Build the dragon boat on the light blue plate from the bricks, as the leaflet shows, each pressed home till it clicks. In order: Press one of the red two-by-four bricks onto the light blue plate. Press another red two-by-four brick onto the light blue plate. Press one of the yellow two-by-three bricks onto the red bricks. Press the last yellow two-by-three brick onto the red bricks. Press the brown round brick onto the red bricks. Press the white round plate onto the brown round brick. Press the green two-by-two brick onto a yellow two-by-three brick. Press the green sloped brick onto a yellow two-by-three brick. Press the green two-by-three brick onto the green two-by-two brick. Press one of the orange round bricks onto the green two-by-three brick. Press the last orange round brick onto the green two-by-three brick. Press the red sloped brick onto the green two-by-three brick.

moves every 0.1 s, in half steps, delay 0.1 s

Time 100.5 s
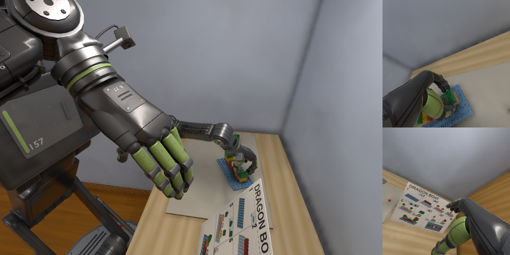C532 R489551306499600500591501459096t515488623i521606624m504606625r487607622l472604602e426528255 L557641391500600500403500475040t515482624i523427625m507427625r490458557l478459552e472609429

L508446572500510500500m500498501r500501503
L512476601500518500500t500499500r500499504l500500502
L513506619500524500500r500499503l500500502
L514520625500526500500r500499503
L514520625498528498500r500500502l500500502
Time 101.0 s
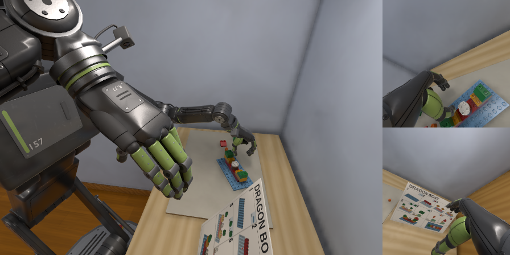C532 R489551306499600500591500459096t515488623i521606624m504606625r487607622l472604602e426528255 L560635415499600501401499490044t515483624i523424625m507424626r490458563l479461557e471604444

L512518623498530498500l500500502
L513518621500530498500r500501501
L513518617500526498500
L510516609500524498500r500501501
L508514594500520498500
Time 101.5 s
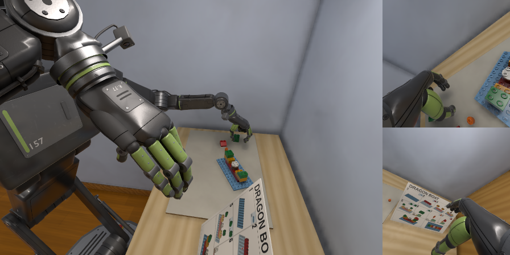C532 R489551306499600500591500459096t515488623i521606624m504606625r487607622l472604602e426528255 L565641447500600500401500516044t515483624i523424625m507424626r490459565l478461559e466596460

L509512578500516498500
L505510559500510500500
L502510545502508500500
L500508526
L500508514
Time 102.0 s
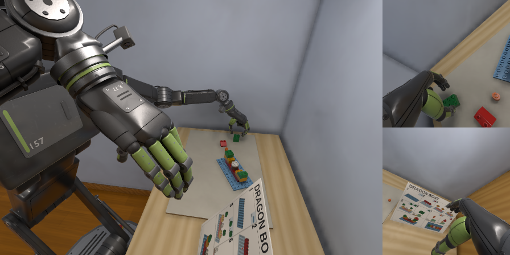C532 R489551306499600500591501459096t515488623i521606624m504606625r487607622l472604602e426529255 L567644465500600500404500528044t515483624i523424625m507424626r490460566l478461559e470591461

L497506506
L498502502
hold
hold
hold
L496518501
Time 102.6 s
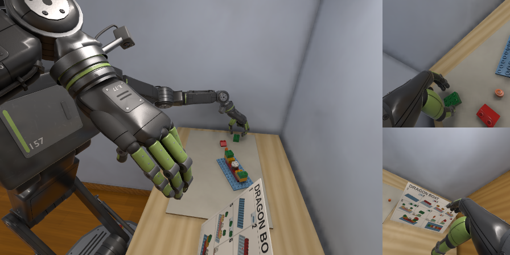C532 R489551306499600500591501459096t515488623i521606624m504606625r487607622l472604602e426529255 L567646467500600500404500528044t515483624i523424625m507424626r490460566l478461559e472590460

L493536503
L494536499
L496526497
L498512498
L498500500
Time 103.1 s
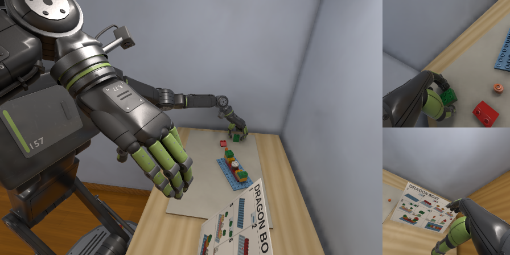C532 R489551306499600500591501459096t515488623i521606624m504606625r487607622l472604602e426529255 L567654467500600500404500528044t515483624i523424625m507424626r490460566l478461559e473592457

hold
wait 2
Lt500495500i501504500m499506500
hold
Li500504500m500506500
Lt500496500i500504500m500506500
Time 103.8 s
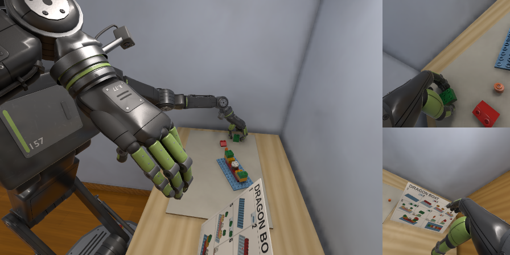C532 R489551306499600500591501459096t515488623i521606624m504606625r487607622l472604602e426529255 L567654467500600500404500528037t515479624i524427625m506428626r490460566l478461559e473592456

Li500504500m500506500
Lt500496500i500504500m500506499
Lt500501500i500504500m500500499
Li500504500
Lt500498500i500499500m500502500
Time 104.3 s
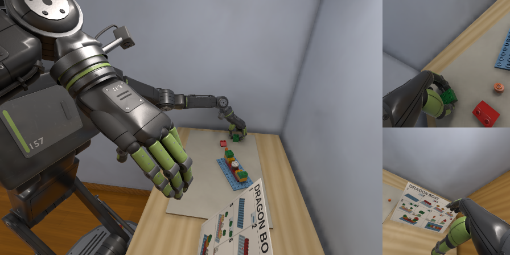C532 R489551306499600500591501459096t515488623i521606624m504606625r487607622l472604602e426529255 L567654467500600500404500528030t515477625i524433625m506433626r490460566l478461559e473592456

Lt501485497i499504499m500507498r500500499l501500499
Lt502474493i498509497m499512496r500500497l501500497
Lt503468488i498515495m499516493
L496492497t502470489r500500497l501500497
L496472497i498516495m500517493r500500497
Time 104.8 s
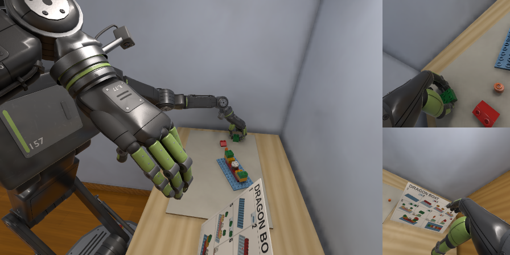C532 R489551306499600500591501459096t515488623i521606624m504606625r487607622l472604602e426529255 L567654467500600500404500528026t516475624i523433625m506434625r490460563l479461557e473592456

L495450493r500500497l500500498
L486442472500492500500r500500497l500500498
L474444446500484500500
L465450424500474500500r500499497l500499498
L459460405498466500500
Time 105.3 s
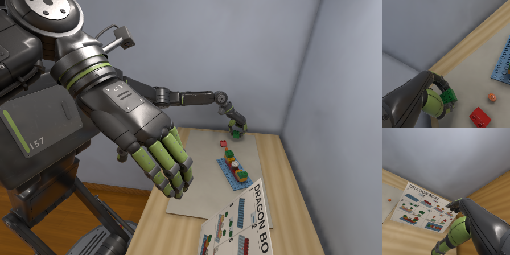C532 R489551306499600500591501459096t515488623i521606624m504606625r487607622l472604602e426529255 L564643461500600501402500522026t515475624i523434625m507434625r491460559l479461553e466592464

L455468392498460502500
L455472394498460502500i499515495r499499499l500499499
L462474403498462500500
L466478416500468500500
L470482429500476502500r500499499l500499499
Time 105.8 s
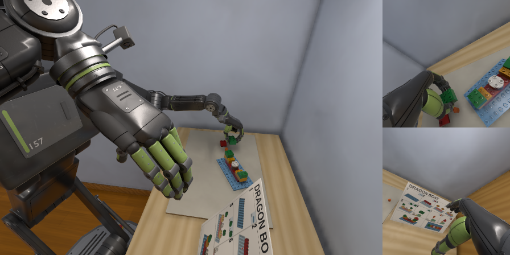C532 R489551306499600500591501459096t515488623i521606624m504606625r487607622l472604602e426529255 L554635435501600500401501488026t515475624i524434625m507434625r490459557l478459551e460599463

L476490444500484502500
L483498461500492500500
L489506478500496500500
L493508491
L496506497
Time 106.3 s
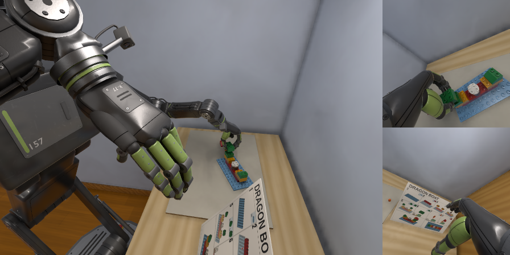C532 R489551306499600500591501459096t515488623i521606624m504606625r487607622l472604602e426528255 L548634422501600501403501474026t515475624i525434625m507434625r490458556l478458551e461604456

L498502500
hold
hold
Lt504470490i497514496r500499500
hold
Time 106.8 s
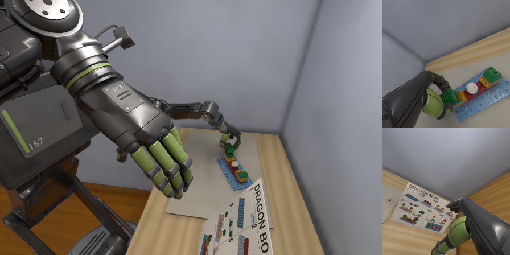C532 R489551306499600500591500459096t515488623i521606624m504606625r487607622l472604602e426528255 L548635422500600500404500474026t515475624i525434625m507434625r490458556l478458551e461604456

hold
hold
hold
hold
L500498500500504500500
L500500502498508500500
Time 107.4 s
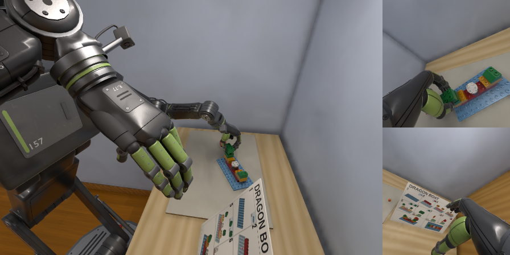C532 R489551306499600500591501459096t515488623i521606624m504606625r487607622l472604602e426528255 L548635422500600500403500474026t516475624i524434625m507435625r490457556l478458550e461604456

L500500502
L498500502
L498502500t502469489
L498504500
L498506498
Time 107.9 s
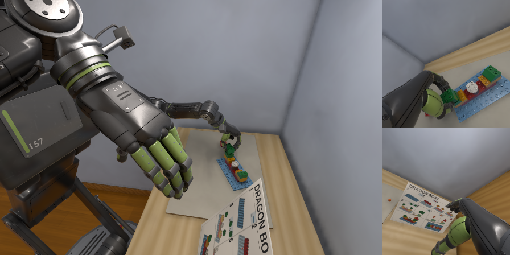C532 R489551306499600500591501459096t515488623i521606624m504606625r487607622l472604602e426528255 L549636423500600499403500477026t516475624i524434625m507435625r490457556l478458550e460604457

L498506498
L496512499
L494518499
L494524499502500502500
L494524497
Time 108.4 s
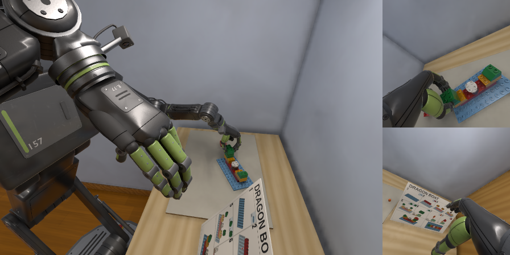C532 R489551306500600500591500459096t515488623i521606624m504606625r487607622l472604602e426528255 L549638422501600499403501477026t516475624i523434625m507435625r490457556l478458550e460605456

L492524499
hold
L494524499
hold
L494522499t502476493i499511497m499512496
L496512499t500492498i500504499m500504499
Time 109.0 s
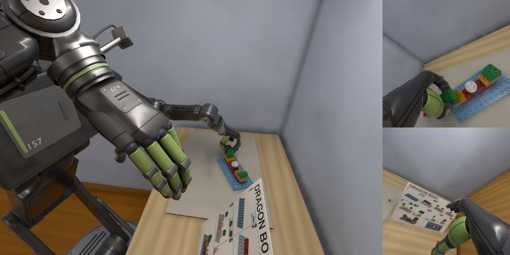C532 R488551306500600500591500459096t515488623i521606624m504606625r487607622l472604602e426529255 L549639422501600500403501477025t516475624i523434625m507435625r490457556l478458550e460605456

L498500500t500501500i500499500m500499500
L498496500t500503500i500497500m500497500
L496490499t500504500i500495500m500495500
L496472501t500507500i500490500m500490500r500502503l500502504
L495458509500498498500t500505500i500493500r500502506l500501503
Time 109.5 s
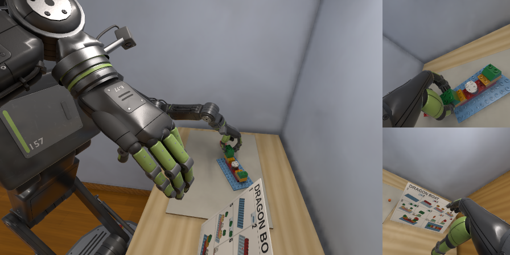C532 R489552306499600500591501459096t515488623i521606624m504606625r487607622l472604602e426529255 L549638423499600500403499477035t515480624i524430625m507430625r490457556l478458551e460605456

L496454538500482500500m499495500r500502506l501502505
L496464566500466500500t499500500r500500502
L497492578500456500500t500499500r500500502l500500502
L495520574500454500500r500500502l500500502
L495542548500464500500
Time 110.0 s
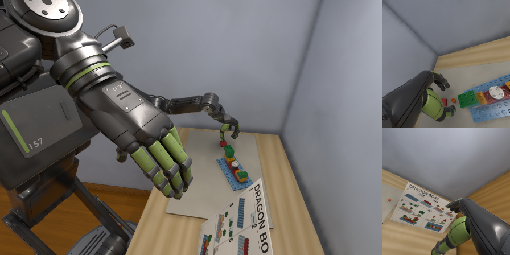C532 R489551306499600500591500459096t515488623i521606624m504606625r487607622l472604602e426528255 L548631437500600500412500453044t515483624i524424625m506423625r490459563l478460556e460602459

L497552524502478500500r500500502l500500502
L497548508r500500502l500500502
L498538500
L498524500e498504500
L496514499e500500502
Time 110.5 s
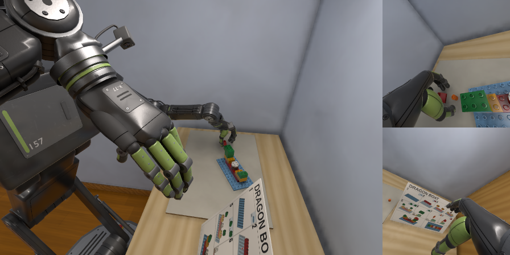C532 R489551306499600500591501459096t515488623i521606624m504606625r487607622l472604602e426529255 L548643442500600500419500441044t515483624i524424625m506423625r490459566l478461559e458606456

L496506499l501500500
L498502498
hold
hold
hold
hold
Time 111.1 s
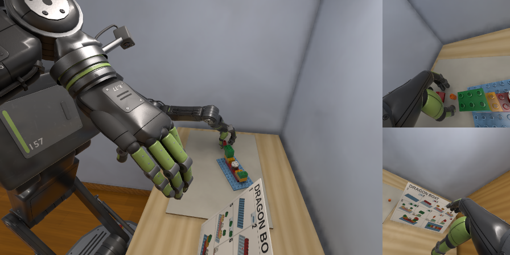C532 R489551306499600500591501459096t515488623i521606624m504606625r487607622l472604602e426529255 L548645442500600500419500441044t515483624i524424625m506423625r490459566l479461559e457606457

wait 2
L499508504500498500500t500495500i500505500m500505500
L503518508
L503524507i500504500m500505500
L502526502t500496500i500504500m500505500
L498522498
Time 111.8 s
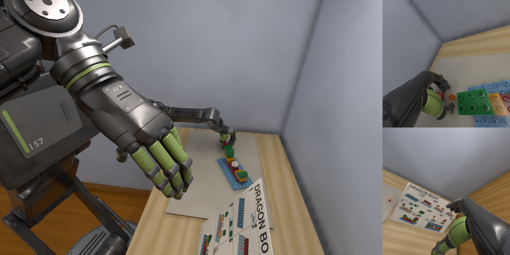C532 R489551306499600500591501459096t515488623i521606624m504606625r487607622l472604602e426529255 L549650443500600500420500441034t515478624i524429625m506429625r490459566l479461559e457607456

L496514497t500493499i500503500m500503499
L498506500t500498500i500501500m500501500
L498500500t500493498i499504499m500504499r500500499l500500499
Lt499502500i500499500m500499500r500501500l500501500
Ll500500501
Lt500499501i500503501m500503501r500500501l500500501
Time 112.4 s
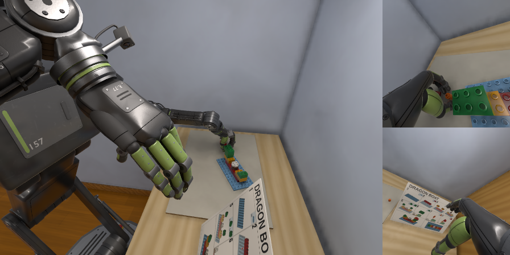C532 R489551306499600500591501459096t515488623i521606624m504606625r487607622l472604602e426529255 L549653443500600500420500441022t515471623i523434625m506434624r490460565l479461559e457608455

Lt500497501i500504501m500504501
Li500505500m500504500
Lt500496500i500506500m500505500
Lt500495500i500506500m500505500
Lt500495500i500506500m500505500
